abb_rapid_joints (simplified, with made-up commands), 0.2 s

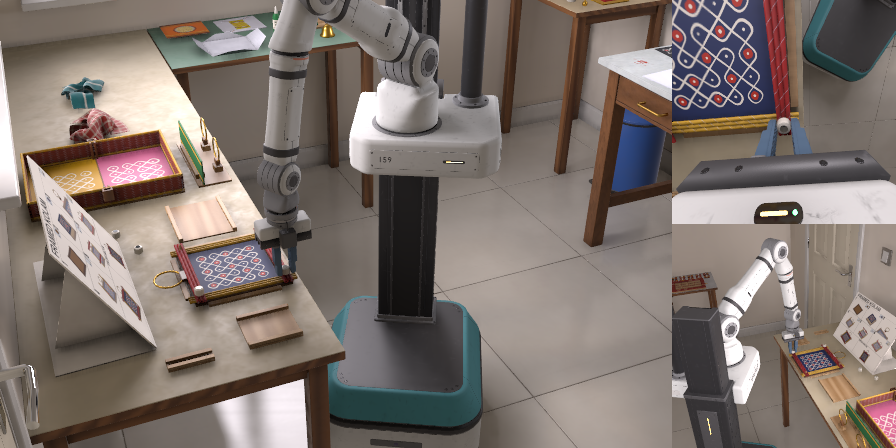R joints 33 49 120 -1 12 -60, 426 -235 39, -1 0 -100, -48 87 1, 19. Torso joints 573. Base. Camera 1871 86 1037, -85 -12 -52, -13 99 -2
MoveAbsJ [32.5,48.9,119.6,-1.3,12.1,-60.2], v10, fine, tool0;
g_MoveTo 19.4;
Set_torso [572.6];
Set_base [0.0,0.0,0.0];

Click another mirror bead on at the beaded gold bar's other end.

MoveAbsJ [32.4,50.2,119.0,-1.2,11.4,-60.2], v30, fine, tool0;
g_MoveTo 0.4;
